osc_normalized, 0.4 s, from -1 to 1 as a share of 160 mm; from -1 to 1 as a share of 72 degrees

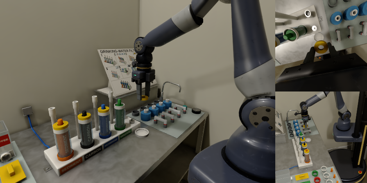R 469 138 185, 0 0 -100, 29 -96 0, 45. Base. Camera -82 498 418, 82 -49 -31, -51 -86 1

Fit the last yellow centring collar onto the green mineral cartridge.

[0.165, 0.548, 0.149, 0.000, 0.000, 0.000, 0.37, 0.000, 0.000, 0.000]
